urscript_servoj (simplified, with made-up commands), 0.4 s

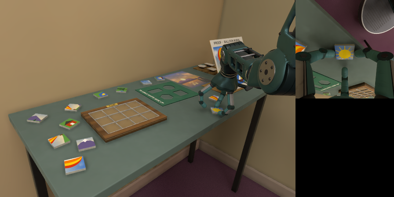R joints 42 8 86 -15 -61 -136, 385 -269 11, 15 13 -98, -20 97 10, 56, tips 0 -36 142, 32 18 142, -32 18 142. Torso joints 811. Base. Camera 47 430 376, 65 -64 -42, -69 -73 4
servoj([0.7311, 0.1369, 1.4981, -0.2643, -1.0707, -2.3733])
rq_move(158)
set_thumb([0.000, -0.036, 0.142])
set_index([0.032, 0.018, 0.142])
set_middle([-0.032, 0.018, 0.142])
set_torso([0.811])
set_base([0.000, 0.000, 0.0000])

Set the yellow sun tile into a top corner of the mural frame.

servoj([0.7311, 0.1373, 1.4935, -0.2659, -1.0654, -2.3714])
rq_move(177)
set_thumb([0.000, -0.030, 0.137])
set_index([0.027, 0.015, 0.137])
set_middle([-0.028, 0.016, 0.136])
